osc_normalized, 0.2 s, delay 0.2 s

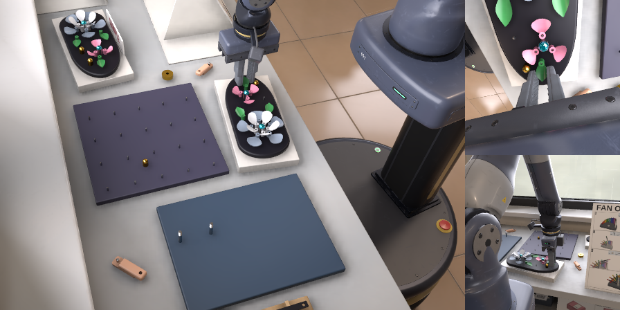R 399 -124 50, -2 -2 -100, 99 -10 -1, 16. Base. Camera 863 580 815, -35 -53 -77, -88 47 7

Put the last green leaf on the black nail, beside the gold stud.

[0.000, 0.000, 0.000, 0.000, 0.000, 0.000, 0.44, 0.000, 0.000, 0.000]
